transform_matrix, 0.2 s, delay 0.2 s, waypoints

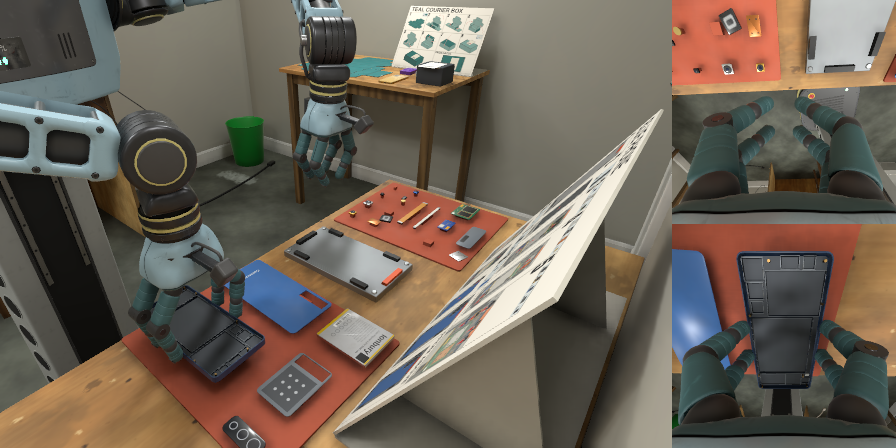R 492 -90 42, 0 0 -100, -13 -99 0, 71, tips 19 -42 131, 19 44 131, -19 44 131, -19 -43 131. L 459 257 99, -9 2 -100, -21 -98 0, 21, tips 19 18 131, 19 -18 131, -19 -18 131, -19 18 131. Base. Camera 838 -326 405, -45 73 -51, 86 51 -2
right matrix: 0.992 -0.129 0.002 0.492 -0.129 -0.992 0.004 -0.090 0.002 -0.004 -1.000 0.042; gripper: 0.071; thumb: 0.019 -0.042 0.131; index: 0.019 0.044 0.131; middle: -0.019 0.044 0.131; ring: -0.019 -0.043 0.131
left matrix: 0.974 -0.210 -0.086 0.459 -0.209 -0.978 0.018 0.257 -0.088 0.001 -0.996 0.099; gripper: 0.021; thumb: 0.019 0.018 0.131; index: 0.019 -0.018 0.131; middle: -0.019 -0.018 0.131; ring: -0.019 0.018 0.131
base: 0.000 0.000 0.000

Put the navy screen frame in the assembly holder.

right matrix: 0.991 -0.135 0.003 0.450 -0.135 -0.991 0.001 -0.057 0.003 -0.001 -1.000 0.066; gripper: 0.056; thumb: 0.019 -0.031 0.130; index: 0.019 0.026 0.130; middle: -0.019 0.026 0.130; ring: -0.019 -0.026 0.130
left matrix: 0.976 -0.199 -0.084 0.459 -0.198 -0.980 0.019 0.257 -0.086 -0.002 -0.996 0.099; thumb: 0.019 0.019 0.132; index: 0.019 -0.019 0.131; middle: -0.019 -0.019 0.131; ring: -0.019 0.019 0.131
